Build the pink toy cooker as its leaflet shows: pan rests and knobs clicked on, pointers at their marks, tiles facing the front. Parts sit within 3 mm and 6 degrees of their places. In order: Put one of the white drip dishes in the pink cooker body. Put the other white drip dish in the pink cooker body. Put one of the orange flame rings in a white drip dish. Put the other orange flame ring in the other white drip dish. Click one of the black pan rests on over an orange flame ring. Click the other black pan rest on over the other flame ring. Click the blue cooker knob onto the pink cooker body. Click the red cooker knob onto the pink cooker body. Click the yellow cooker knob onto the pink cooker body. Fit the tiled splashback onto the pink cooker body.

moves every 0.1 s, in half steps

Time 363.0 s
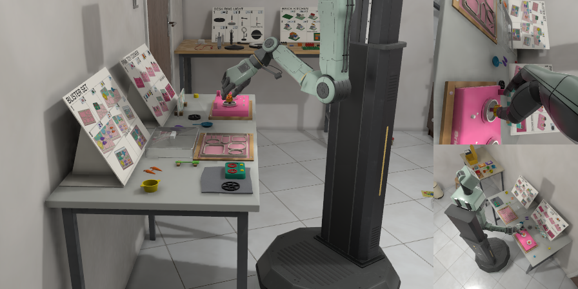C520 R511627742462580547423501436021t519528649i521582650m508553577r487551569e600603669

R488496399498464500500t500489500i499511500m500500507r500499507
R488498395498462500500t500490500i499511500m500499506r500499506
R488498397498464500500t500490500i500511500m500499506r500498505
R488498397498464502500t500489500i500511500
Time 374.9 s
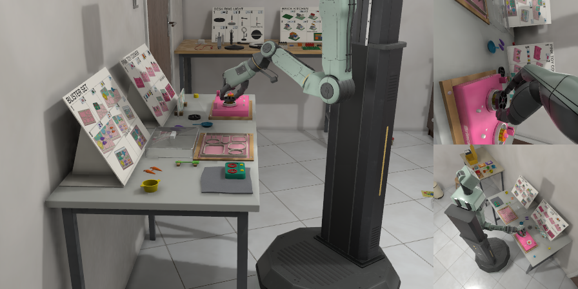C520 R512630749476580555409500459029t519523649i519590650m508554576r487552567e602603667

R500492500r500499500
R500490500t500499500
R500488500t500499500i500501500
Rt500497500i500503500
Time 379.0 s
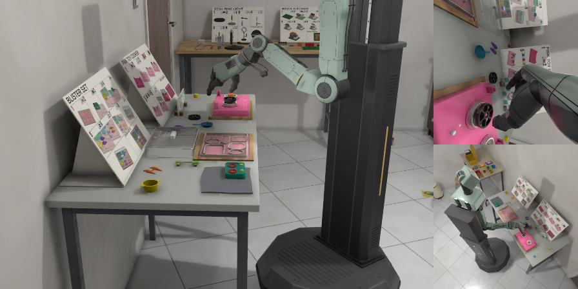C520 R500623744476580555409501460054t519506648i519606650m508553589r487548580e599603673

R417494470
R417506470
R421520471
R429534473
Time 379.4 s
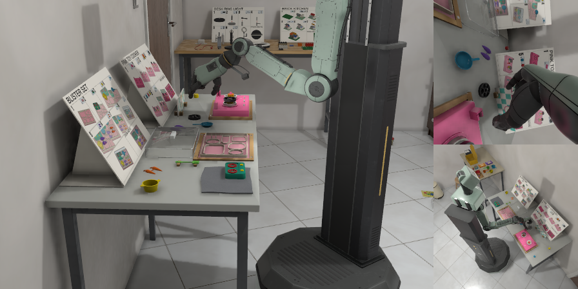C520 R483624739477580555408501460054t519506648i519606650m508553589r487548580e592603679

R448548479
R467554487
R485546493
R496530498
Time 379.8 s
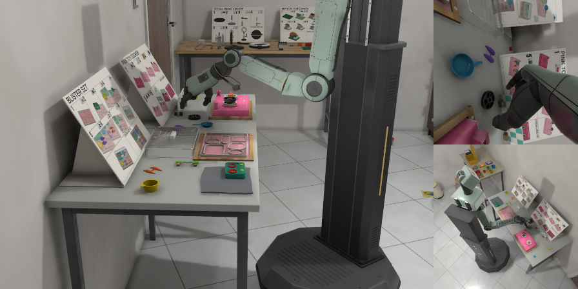C520 R475635735476580555409501460054t519506648i519606650m508553589r487548580e589603680

R502516500
hold
hold
hold
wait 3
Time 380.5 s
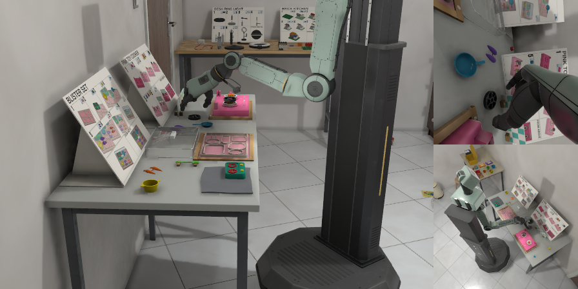C520 R475636735476580555409500459054t519506648i519606650m508553589r487548580e590603680

R500514500t500504500i500496500
R500526502t500506500i500495500
R500528502i500494500
R500526500t500505500i500495500
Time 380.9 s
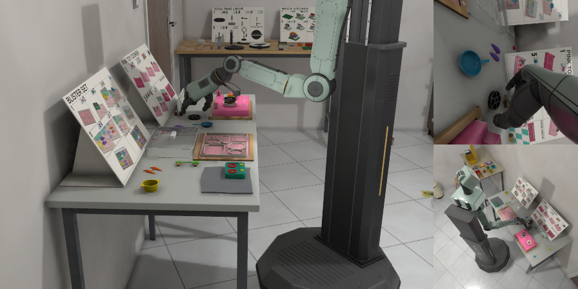C520 R475641736476580555409500459047t519511648i519601650m508553589r487548580e590603680

R500526500t500505500i500495500
R500522500t500505500i500495500
R500516500t500504500i500495500
R500508500t500504500i500495500
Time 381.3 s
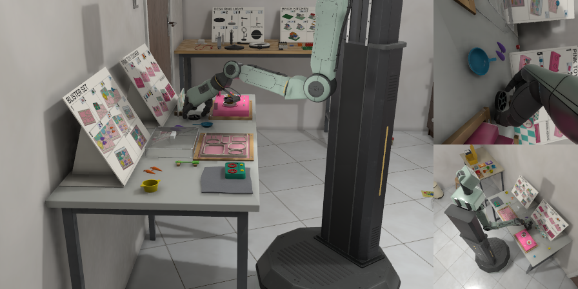C520 R475646736476580555409500459039t519516648i519595650m508553589r487548580e590603680

Rt500504500i500495500
Ri500495500
Rt501504500i501495500
Rt501504500i501495500
Ri501495500
Rt500504500i500495500
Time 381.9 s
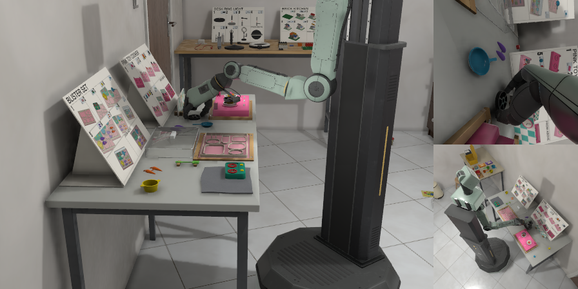C520 R475646736475580555409500459031t519522649i519590650m508553589r487548580e591603680

Rt500501500i500497500r500500499
Rt501505499i501494499m500500498r500501497
Rt501507499i501492499m500500496r500500496
R500494500t501508499i501491499
R502484502m500500496r500500497
R503466514500498500500m500500496r500500497
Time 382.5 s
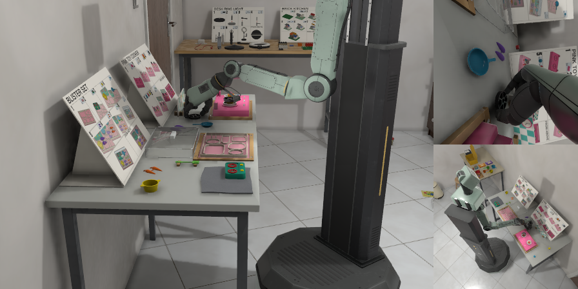C520 R475644736476580555409500459029t519522648i519589650m508553585r487548576e591603680

R509452529500496500500m500500496r500500497
R517450549500494500500t501508499m500500496r500500497
R524452564500494500500m500500496r500501497
R533456571500494500500
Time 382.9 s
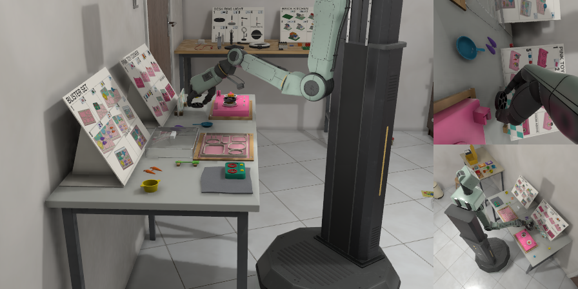C520 R479633746473580554411500455030t519522648i519588650m508553580r487549572e588603683

R541460572500494500500m500500497r500501497
R547466568500496498500
R552468565500496498500m500501498r500501497
R560474561500496498500
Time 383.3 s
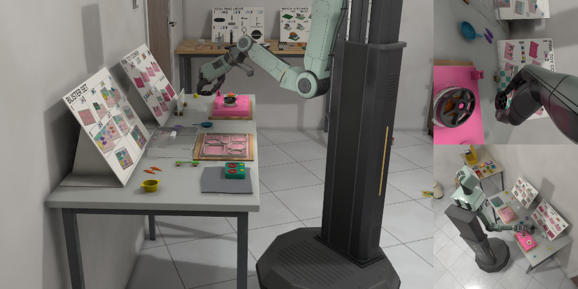C520 R489625761470580552413500451030t519522648i519588650m508553577r487550569e585602688

R566478556500496498500
R571482552500494498500r500501499
R575490545500494500500
R570502536500496500500
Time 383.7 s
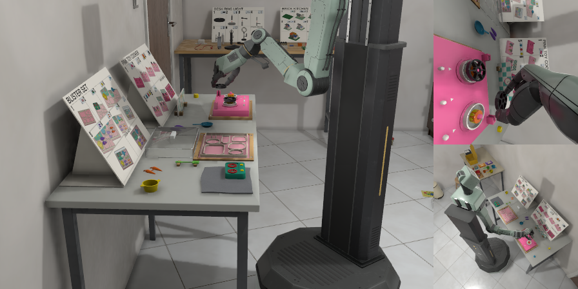C520 R504621772467580551415499447030t519522648i519588650m508554576r487551567e586602692

R561512526500496498500
R538518515500494496500
R517520506500496498500
R504514504
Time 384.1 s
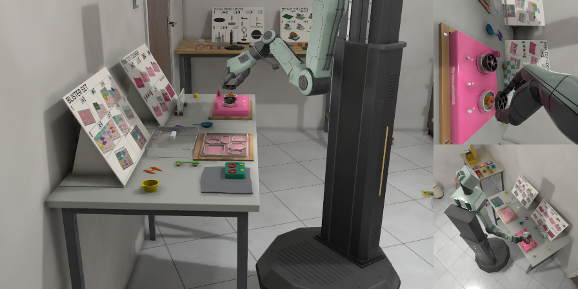C520 R513624776466580550417500444030t519522648i519588650m508554576r487551567e588602693

R500506500500500498500
R500500500
hold
hold
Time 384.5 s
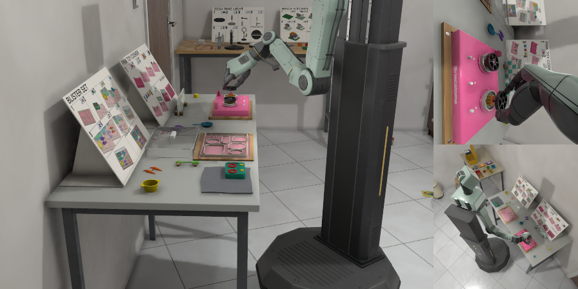C520 R514625776466580549417500444030t519522648i519588650m508554576r487551567e588602693

hold
R500504500
R502510502
R502514502
R500512500
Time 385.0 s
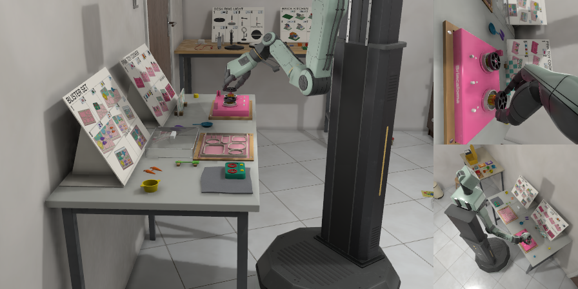C520 R514627776466580550417500444030t519522648i519588650m508554576r487551567e588602693

R500512500
R500512500
R502510500
R502506498
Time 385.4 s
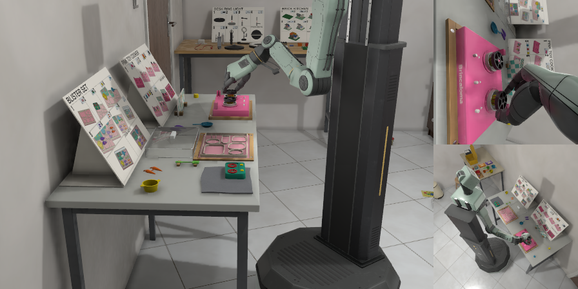C520 R514629776466580549417500444030t519522648i519588650m508554576r487551567e588602692

hold
R500500500
hold
R500500500t499508499
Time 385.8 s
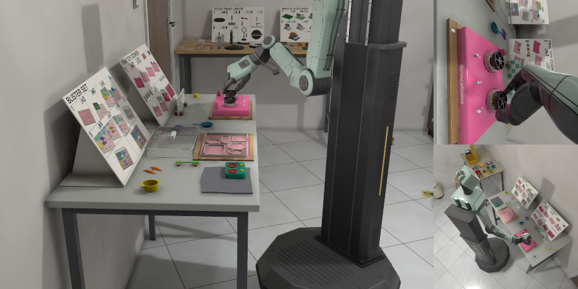C520 R514630776466580549417500444030t519522648i519588650m508554576r487551567e588602692

Rt500506499i501494499
Rt500502500i500498500
R500496500t501500500i500501500
R500494500t501499500
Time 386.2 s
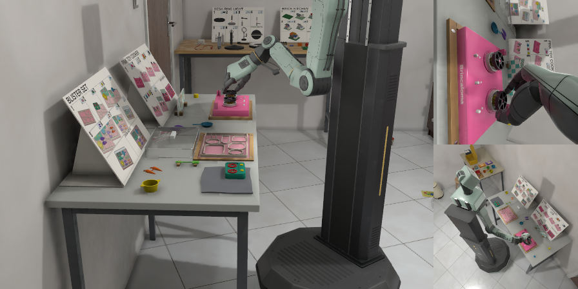C520 R514630776466580549417500444031t519521648i519589650m508554576r487551567e588602692

R500492500i500501500
R500490500t500499500i500501500
R500488500t500497500i500503500
Rt500496500i500503500
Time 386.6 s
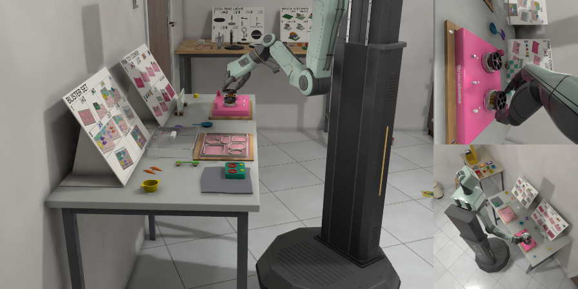C520 R514627776466580550417500444034t519520648i519591650m508554576r487551567e588602693

Rt500498500i500503500m500499504r500499504
Rm500500507r500498506
Rm500500507r500499508
Rt500503500i500497500m500499510r500498510
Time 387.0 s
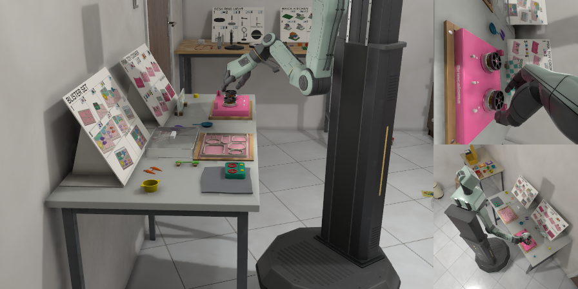C520 R514627776466580549417500444037t519518648i519594650m508553582r487550573e588602693

Rt500506500i500494500r500499507
R502500500t500509500i501491500
Rt500511500i500494500
R502502500t500504500i500494500
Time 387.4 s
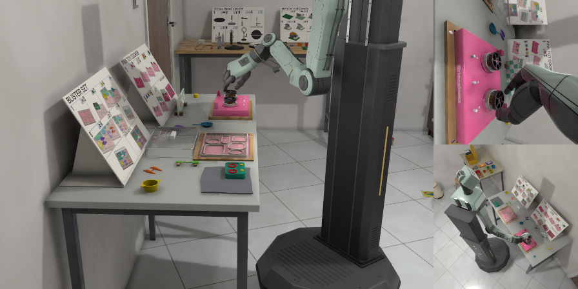C520 R514627776466580549417500444024t519526648i520586650m508552589r487548580e588602693

Rt500502500i500495500
R500504500t500502500
Rt500507499i501492498m500501499r500500499
R500504500t500499500i500499500m500501500r500500501
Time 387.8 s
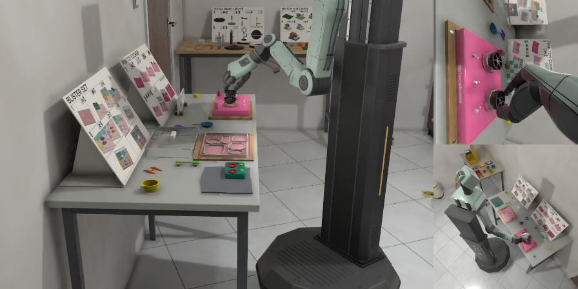C520 R514628776466580549417500444018t519530648i520581650m508552589r487549580e588602693

R500510500t500499500i500499500
R500516500t501503499i501495499m500500499r500500499
R502522500t501509499i501490498m500500496r500500496
R502528500t502511498i502488497
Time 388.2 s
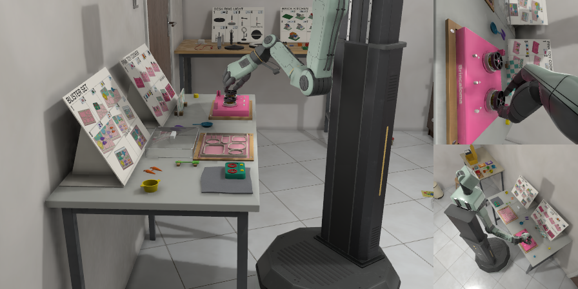C520 R514629776465579550417500443014t517533647i520580650m508553587r487549578e588602692

R502530502500500498500t503508499m500500496r500500496
R502532502t503506499i501491498m500500496r500500497
Rt503503500i501493499m500500496r500500497
R500532502t503502500i501495499m500500496r500500497
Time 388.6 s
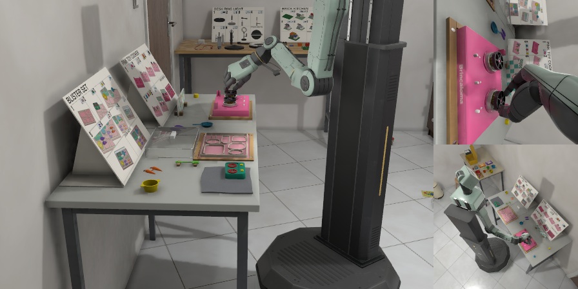C520 R514629776464578551417499444014t517534648i520580650m508553582r487549574e589602691

Rt503500500i501496499m500500496r500501497
Ri500497500m500500498
Rm500500501r500501499
Rt504503500i501493499m500500501
Rt504506499i502490498m500501499r500501498
Rt503505499i501491498m500501497
Ri501492499r500501498
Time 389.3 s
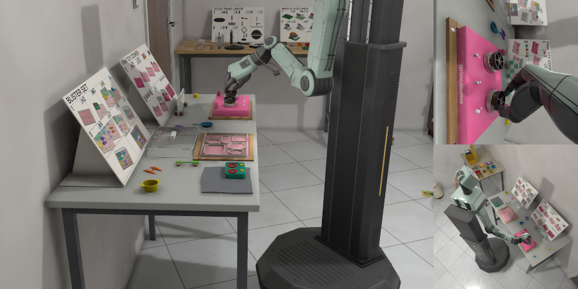C520 R514629776464578551417499444014t516533647i520580649m508553579r487550570e589602691

Rt504504500r500501498
R500528502i501493499m500500499
R500514502t503500500i500497499m500500502r500500502
R500498502t503493501i500505500m500500507r500498507
R500494502t503488501i499510500r500499508
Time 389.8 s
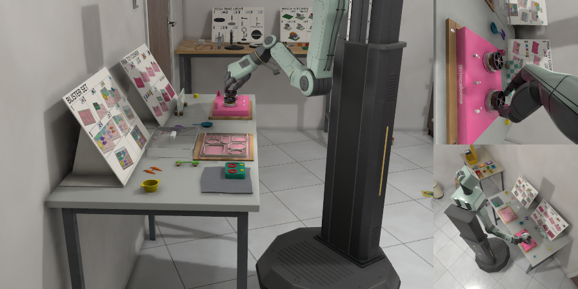C520 R514629776465579550418499443015t518533648i520581649m508553579r487550571e589602692

R502494502t502488501i499511501m500499510r500499507
R502488502i499510501r500499506
R503484510500498500500t500497500i500503500
R507486531500492500500
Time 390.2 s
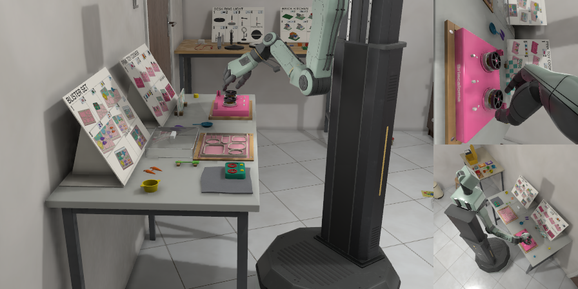C520 R514626777466580550418500443032t520521649i519593650m508552589r487549579e588602694

R513490553500484500500
R518494567500480500500
R521500574500480498500
R521504574500482498500
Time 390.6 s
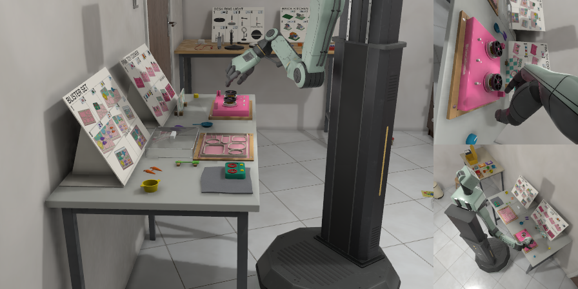C520 R518625791459580544427500432032t520521649i519591650m508552589r487549580e585598710

R521508572500482500500
R521514572500480500500
R519518571500480498500
R516526563500482498500
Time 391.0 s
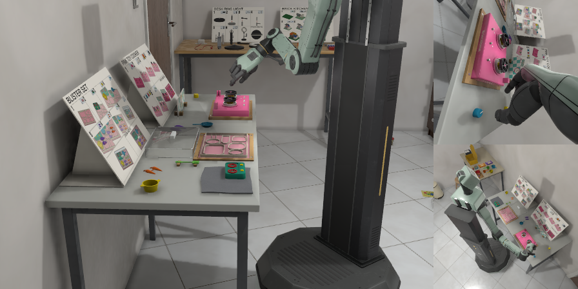C520 R522628807452580537438500422032t520521649i519591650m508552589r487549580e583589729

R515532551500484498500
R511530531502486498500
R505524514502488500500
R500516504
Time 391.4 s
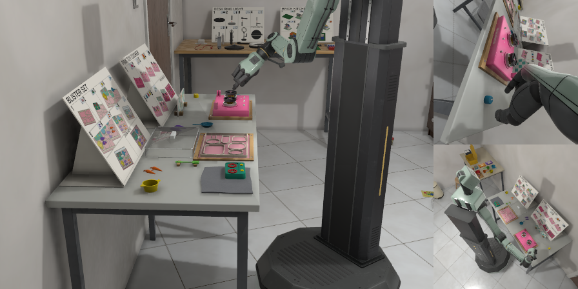C520 R524634814449580532447500415032t520521649i519591650m508552589r487549580e582581741

R500506500
R500500498500500498500
hold
hold
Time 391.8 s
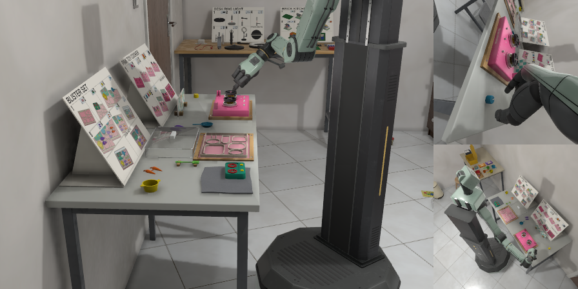C520 R524635815449580531448500414032t520521649i519591650m508552589r487549580e582580741

hold
hold
R500512500t500503500i500498500
R500524500t500506500i500496500
R500528500i500496500
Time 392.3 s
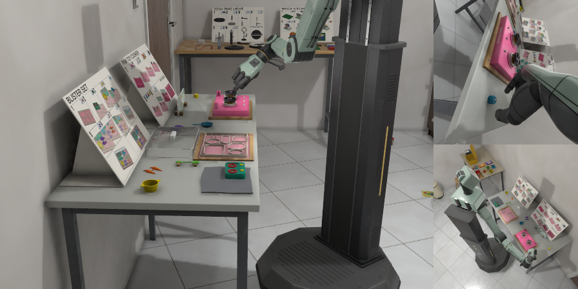C520 R524638815449580531448500414029t520523649i520590650m508552589r487549580e582580741

R500528500t500504500i500496500
R502526498t500503500i500496500
R502522500t499503500i500496500
R500516500t499503500i500496500
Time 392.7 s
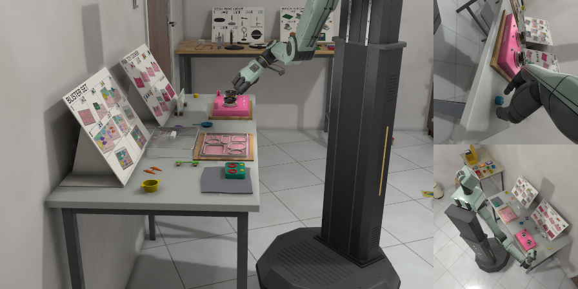C520 R524643814449580531448500414022t520527649i520586650m508552589r487549580e582579742

R500508500t500504500i501496500
Rt500504500i500496500
Rt500504500i500496500
Rt500504500i500496500
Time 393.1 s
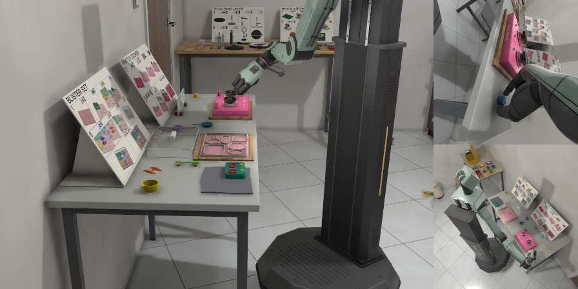C520 R524645815449580531448500414015t519532649i520581650m508552589r487549580e582579743

Rt500504500i500496500
Rt500504500i500496500
Rt500504500i501496500
Rt500504500i501496500
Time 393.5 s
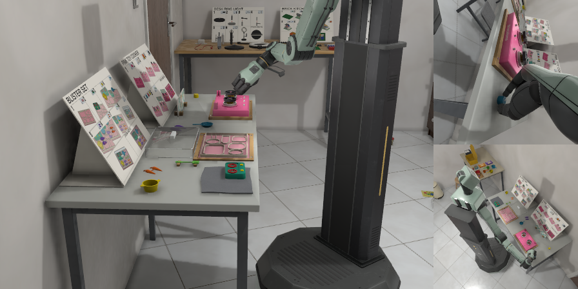C520 R524645815449580531448500414009t519536649i521577650m508552589r487549580e582579742

Rt500503499i500497499
Rt501511497i501489497m500500498r500500497
R500492500t502519493i503481493m500500496r500500496
R500480498t502522493i503479493
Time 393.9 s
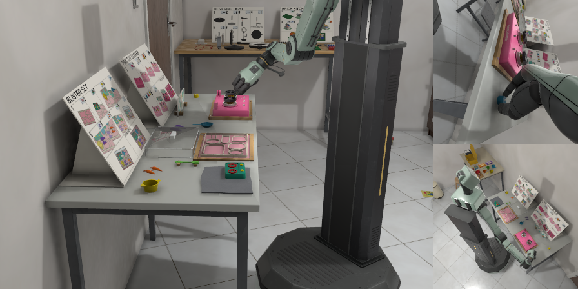C520 R524644815449580531448500414006t519538648i521575650m508552587r487549577e582579742

R501468490500506500500i504479493m500500496r500500497
R504460478500512500500m500500496r500500497
R508460461500512500500t503521493m500500496r500500497
R513464447500510502500m500500496r500500497
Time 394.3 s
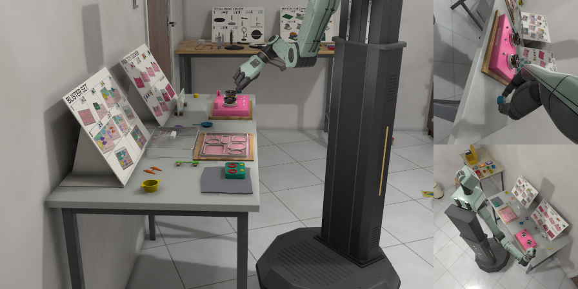C520 R525636810451580535442501418006t519539648i522574650m508553582r487549574e584586733

R514468438500510502500m500500496r500501497
R513472430498512500500
R515476420498512500500t504521493m500500497r500501497
R516480412500512502500
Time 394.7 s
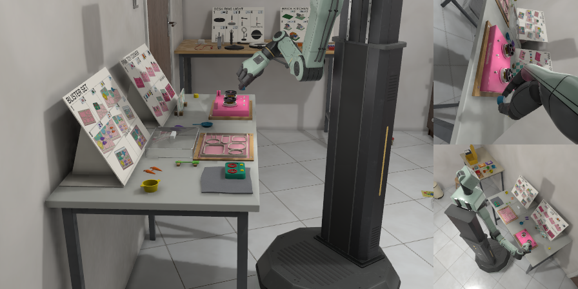C520 R528630797454580539436501423006t519539648i522574650m508553578r487550571e587596716

R515484404500514502500m500501498r500501497
R512486396498516500500
R508488393498516500500
R502492391498514500500
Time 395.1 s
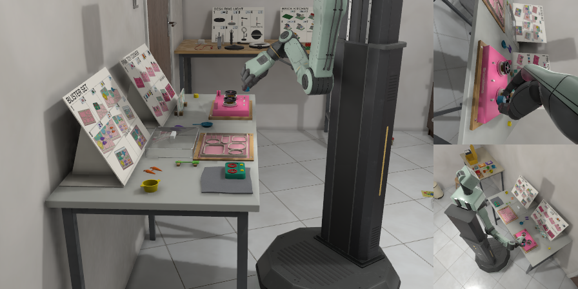C520 R532626773460580544427501432006t519539648i522574650m508554576r487551568e592602691

R496498392500514502500
R489502401500516502500t505521493r499501500
R482506417498516500500
R478510440498514500500
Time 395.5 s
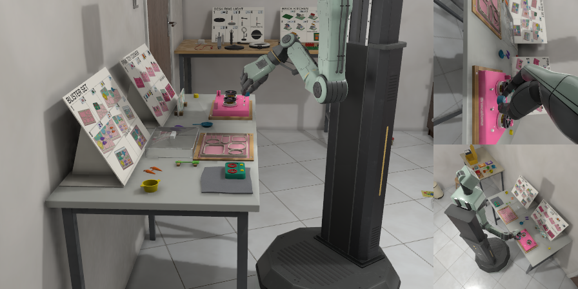C520 R529626752466580549419501442006t520539648i522574650m508554576r486551567e598603667

R483516465500512502500
R491514485500508502500
R497508494
hold
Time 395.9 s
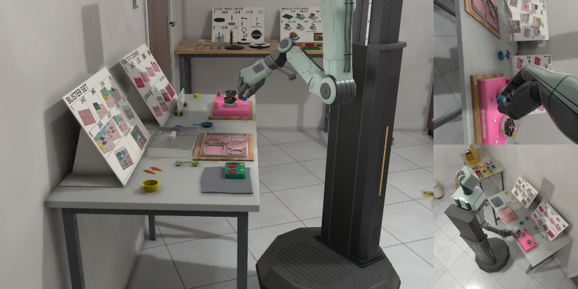C520 R527628747469580551415500447006t520539648i522574650m508554576r486552568e602602661

hold
hold
hold
R498504500500504500500
R498510500500506500500
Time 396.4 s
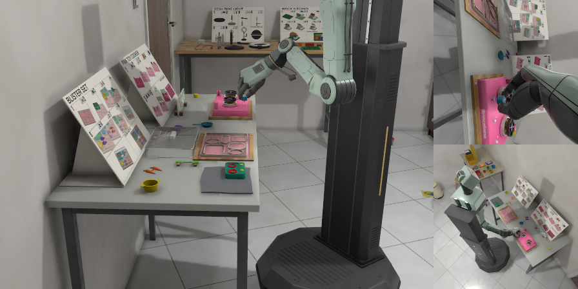C520 R527628747468580551415500447006t520539648i522574650m508554576r486552568e602602661

R500514500
R500514500
R500514500
R500514500
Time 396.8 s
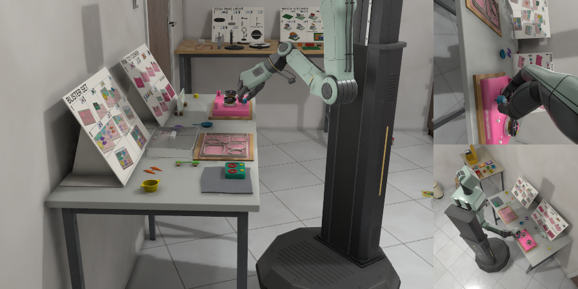C520 R527632747470580552414500449006t520539648i522574650m508554576r486552568e602601660

R500514500
R500512500
R500514500
R500516498
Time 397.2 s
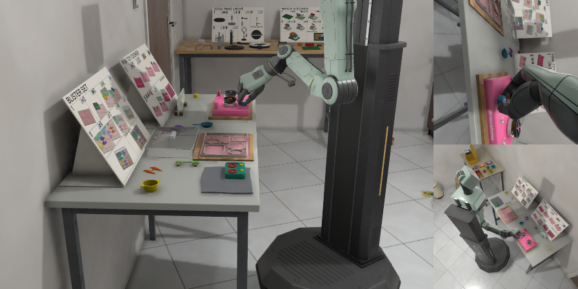C520 R527635747469580552414500449006t520539648i522574650m508554576r486552568e602601659

R500518498t505522493
R500520500
R498520500
R498520500t503521493
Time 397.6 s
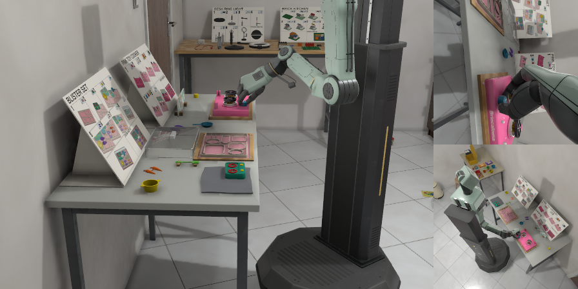C520 R527635747469579552414499449006t519539648i522574650m508554576r486552568e603601658

hold
hold
R498510502t502511497i501489497
R498500502t501500500i501500500
R498498502i500501500
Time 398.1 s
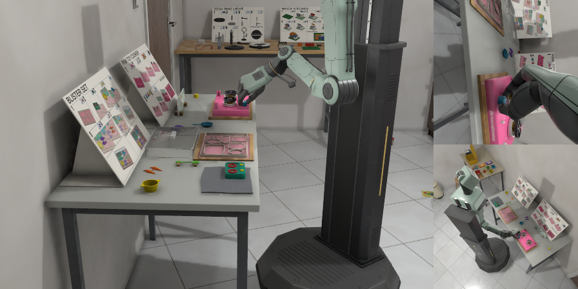C520 R527635747469580552414499449007t518538648i521575650m509554576r486552568e603601659

R498496502t501500500
R500486500t500500499i500501500
R500476500t500499500
R498464502t499495500i499504500m500500501r500500501
